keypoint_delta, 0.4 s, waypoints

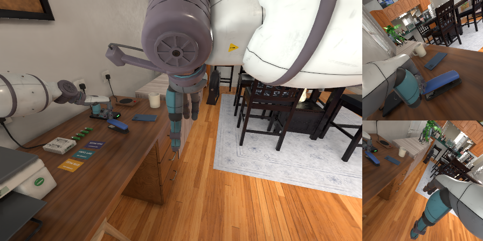R 7 217 337, 0 100 0, 26 0 97, 119, tips 21 -14 152, 30 130 154, 6 130 155. L -407 423 759, 15 98 14, -49 20 -85, 0, tips 30 -54 100, 26 -59 154, 8 -54 93. Camera 494, 0 51 86, 100 0 0

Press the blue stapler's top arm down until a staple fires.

R500500500 L499513500t500500500i500500500m500500500
